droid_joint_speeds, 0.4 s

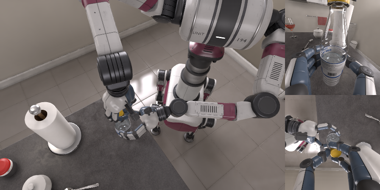R joints 145 39 35 92 -52 -75 69, 540 -309 217, 0 0 -100, 78 -63 0, 24, tips 0 -13 142, 23 -1 140, 0 28 148, -23 2 142. L joints 68 -2 90 81 -5 22 -16, 542 -315 94, 45 -87 -17, -89 -46 1, 50, tips 0 36 144, 23 -31 146, 0 -32 146, -23 -32 146. Torso joints 235. Camera 799 -197 790, -51 -8 -86, -20 98 2

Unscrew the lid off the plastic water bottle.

[-0.15, 0.20, 0.34, 0.07, -0.25, -0.21, -1.91, 0.94, 0.000, 0.000, 0.000, 0.000, 0.000, 0.000, 0.000, -0.007, -0.009, 0.000, 0.017, 0.009, 0.00, 0.00, 0.00, 0.00, 0.00, 0.00, 0.00, 0.72, 0.000, 0.000, 0.000, 0.000, 0.000, 0.000, 0.000, 0.000, 0.000, 0.000, 0.000, 0.000, 0.000]
